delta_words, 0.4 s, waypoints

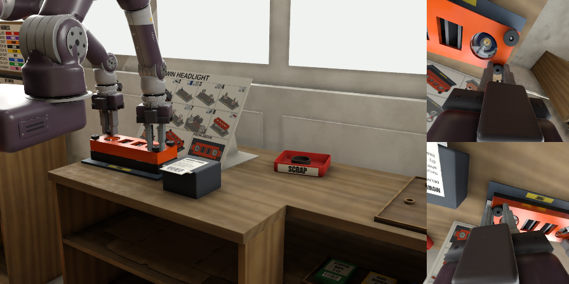R -171 378 1308, 0 100 0, -99 0 15, 24. L -347 378 1504, 1 100 0, -91 1 41, 22. Base. Camera 470, 0 27 96, 100 1 0

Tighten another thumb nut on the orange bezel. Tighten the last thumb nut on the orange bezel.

R right 0 tipaway 0 open 15 L right 0 tipaway 0 open 15 B500500500
